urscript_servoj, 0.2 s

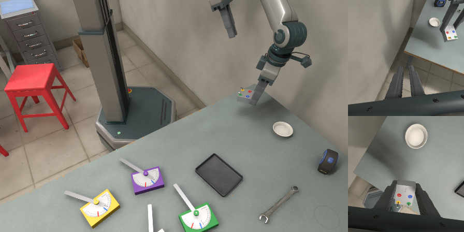R joints 97 1 122 76 65 67 139, 595 -531 116, -16 5 -99, -42 -91 3, 50. L joints 108 -12 -119 102 65 -48 104, 534 -241 199, 39 -32 -86, -46 -88 13, 16. Torso joints 780. Camera 334 -1219 769, -4 67 -74, 100 4 -2
servoj([1.6941, 0.0091, 2.1348, 1.3202, 1.1418, 1.1621, 2.4231]) # right
rq_move(156) # right
servoj([1.8891, -0.2027, -2.0768, 1.7828, 1.1317, -0.8450, 1.8128]) # left
rq_move(223) # left
set_torso([0.780])

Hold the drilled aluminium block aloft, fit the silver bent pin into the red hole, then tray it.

servoj([1.7176, -0.0550, 2.1384, 1.3993, 1.2107, 1.1310, 2.5661]) # right
rq_move(176) # right
servoj([1.7877, -0.2370, -2.0622, 1.7494, 0.8565, -0.8788, 1.8364]) # left
rq_move(222) # left
